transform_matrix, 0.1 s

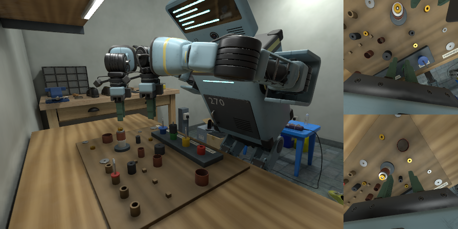R 563 -155 127, 1 -1 -100, -47 -88 1, 42. L 482 -44 142, -1 0 -100, -71 -70 1, 20. Base. Camera 780 526 308, -55 -80 -25, -82 57 -3
right matrix: 0.884 -0.467 0.009 0.563 -0.467 -0.884 -0.015 -0.155 0.015 0.009 -1.000 0.127; gripper: 0.042
left matrix: 0.704 -0.710 -0.005 0.482 -0.710 -0.704 -0.005 -0.044 0.000 0.007 -1.000 0.142; gripper: 0.020
base: 0.000 0.000 0.000

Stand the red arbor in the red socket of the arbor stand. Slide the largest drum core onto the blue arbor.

left matrix: 0.705 -0.710 -0.001 0.526 -0.710 -0.705 -0.003 -0.011 0.002 0.003 -1.000 0.142
